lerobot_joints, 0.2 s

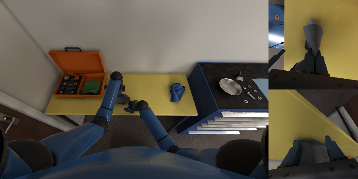R joints -28 -1 90 15 -59 -28, 468 47 53, 35 44 -83, -78 62 0, 61. L joints -12 21 79 0 -101 -78, 545 113 105, -3 0 -100, 100 0 -3, 7. Torso joints 775. Base. Head 0 57. Camera 100 0 887, 54 0 -84, 0 -100 0
{"right_j1.pos": -27.9, "right_j2.pos": -0.6, "right_j3.pos": 90.5, "right_j4.pos": 15.2, "right_j5.pos": -58.9, "right_j6.pos": -27.9, "right_grip.pos": 65, "left_j1.pos": -12.2, "left_j2.pos": 20.8, "left_j3.pos": 78.7, "left_j4.pos": 0.5, "left_j5.pos": -101.3, "left_j6.pos": -78.0, "left_grip.pos": 8, "t1.pos": 774.6, "forward.pos": 0.0, "left.pos": 0.0, "turn_left.pos": 0.0, "pan.pos": 0.0, "tilt.pos": 57.4}

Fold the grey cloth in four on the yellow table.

{"right_j1.pos": -27.9, "right_j2.pos": -0.6, "right_j3.pos": 90.5, "right_j4.pos": 15.2, "right_j5.pos": -58.9, "right_j6.pos": -27.9, "right_grip.pos": 65, "left_j1.pos": -12.3, "left_j2.pos": 20.9, "left_j3.pos": 81.8, "left_j4.pos": 0.3, "left_j5.pos": -103.7, "left_j6.pos": -77.9, "left_grip.pos": 7, "t1.pos": 774.7, "forward.pos": 0.1, "left.pos": 0.0, "turn_left.pos": 0.0, "pan.pos": 0.0, "tilt.pos": 57.4}
